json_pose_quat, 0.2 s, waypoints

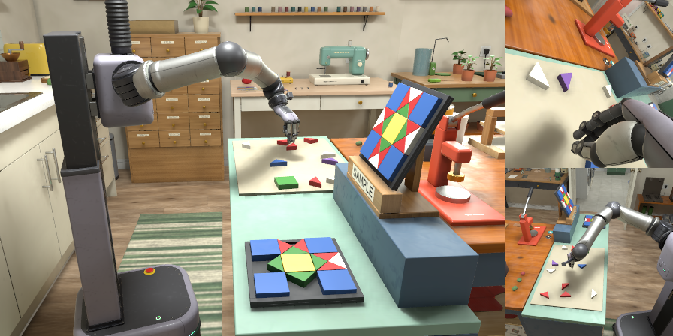R 547 -180 877, 0 0 -100, 27 -96 0, 0, tips 13 33 105, 20 44 106, 5 44 105, -8 34 56. Base. Camera 5 -1356 1269, 31 88 -36, 94 -33 0
{"arm": {"position": [0.547, -0.180, 0.877], "rotation": [0.000, 0.991, 0.134, 0.000], "gripper": 0.000, "thumb": [0.013, 0.033, 0.105], "index": [0.020, 0.044, 0.106], "middle": [0.005, 0.044, 0.105], "ring": [-0.008, 0.034, 0.056]}, "base": [0.000, 0.000, 0.000]}

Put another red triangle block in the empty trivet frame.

{"arm": {"position": [0.547, -0.179, 0.877], "rotation": [-0.001, 0.990, 0.138, 0.000], "gripper": 0.005, "thumb": [0.013, 0.027, 0.105], "index": [0.020, 0.050, 0.106], "middle": [0.005, 0.052, 0.105]}}
